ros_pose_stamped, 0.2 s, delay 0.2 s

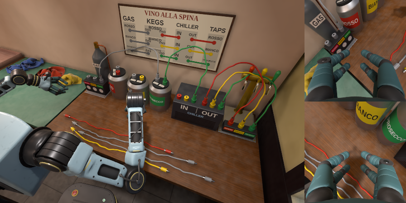R 447 -341 160, 44 19 -88, 52 -85 8, 25, tips 18 -21 131, 19 21 131, -19 21 131, -19 -21 131. L 531 141 192, 53 -56 -64, -84 -46 -28, 25, tips 19 21 131, 19 -20 131, -19 -20 131, -19 20 131. Base. Camera -94 -551 806, 70 15 -70, 20 -98 -1
right_pose: {position: {x: 0.4470, y: -0.3410, z: 0.1605}, orientation: {x: -0.929, y: -0.273, z: -0.248, w: 0.031}}
right_gripper: {position: 0.0250}
right_thumb: {thumb_x: 0.0182, thumb_y: -0.0206, thumb_z: 0.1314}
right_index: {index_x: 0.0186, index_y: 0.0205, index_z: 0.1312}
right_middle: {middle_x: -0.0186, middle_y: 0.0210, middle_z: 0.1309}
right_ring: {ring_x: -0.0186, ring_y: -0.0208, ring_z: 0.1312}
left_pose: {position: {x: 0.5308, y: 0.1412, z: 0.1921}, orientation: {x: 0.750, y: -0.510, z: 0.412, w: 0.090}}
left_gripper: {position: 0.0248}
left_thumb: {thumb_x: 0.0187, thumb_y: 0.0207, thumb_z: 0.1312}
left_index: {index_x: 0.0186, index_y: -0.0203, index_z: 0.1312}
left_middle: {middle_x: -0.0186, middle_y: -0.0203, middle_z: 0.1309}
left_ring: {ring_x: -0.0186, ring_y: 0.0204, ring_z: 0.1314}
base: {forward: 0.0000, left: 0.0000, turn_left: 0.000}

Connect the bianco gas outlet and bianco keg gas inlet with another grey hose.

right_pose: {position: {x: 0.4064, y: -0.4272, z: 0.1347}, orientation: {x: -0.898, y: -0.399, z: -0.184, w: 0.023}}
right_index: {index_x: 0.0186, index_y: 0.0212, index_z: 0.1313}
right_middle: {middle_x: -0.0186, middle_y: 0.0210, middle_z: 0.1312}
right_ring: {ring_x: -0.0186, ring_y: -0.0207, ring_z: 0.1312}
left_pose: {position: {x: 0.4936, y: 0.1139, z: 0.1569}, orientation: {x: 0.719, y: -0.621, z: 0.304, w: 0.067}}
left_gripper: {position: 0.0251}
left_thumb: {thumb_x: 0.0187, thumb_y: 0.0208, thumb_z: 0.1317}
left_index: {index_x: 0.0186, index_y: -0.0206, index_z: 0.1313}
left_middle: {middle_x: -0.0186, middle_y: -0.0205, middle_z: 0.1315}
left_ring: {ring_x: -0.0186, ring_y: 0.0201, ring_z: 0.1315}
base: {forward: 0.0000, left: 0.0001, turn_left: 0.000}
